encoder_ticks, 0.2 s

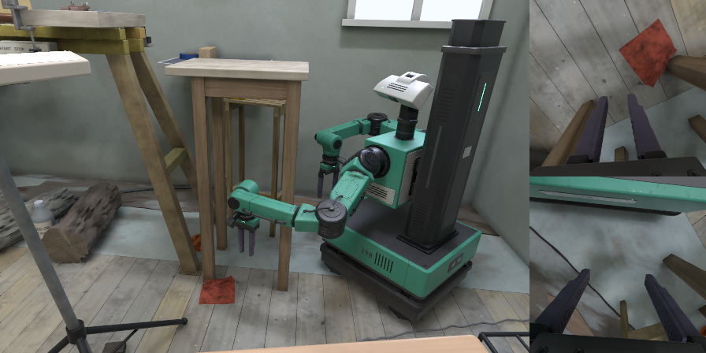R joints 95 14 -98 97 -86 83 -97, 326 53 256, 0 0 -100, 0 100 0, 80. L joints -47 58 57 89 -112 95 84, 262 529 192, -1 0 -100, 93 37 -1, 28. Torso joints 77. Camera -558 1123 923, 71 -58 -40, -62 -78 2
3133,2208,935,3155,1073,2991,940,80,1510,2705,2698,3058,776,3125,3001,28,77

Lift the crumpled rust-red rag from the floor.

3133,2208,935,3155,1073,2991,940,80,1475,2706,2718,3048,773,3105,2763,28,77
